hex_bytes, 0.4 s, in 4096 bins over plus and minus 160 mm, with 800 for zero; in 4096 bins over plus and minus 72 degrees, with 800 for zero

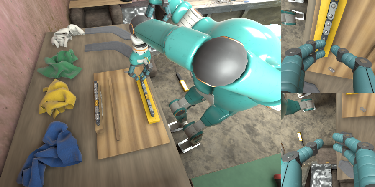R 77 321 641, 0 100 0, -98 0 -21, 18, tips 0 -18 145, 12 17 146, -12 17 147. L -1 477 467, -1 100 -1, -89 -1 -45, 10, tips 0 14 145, 12 -13 146, -12 -13 147. Base. Camera 550, 0 79 61, 100 -1 0

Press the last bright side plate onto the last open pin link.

800800800800800800DC08008008008008008008008008003698718377E281A422EC78007EE801800800800800800800800800800
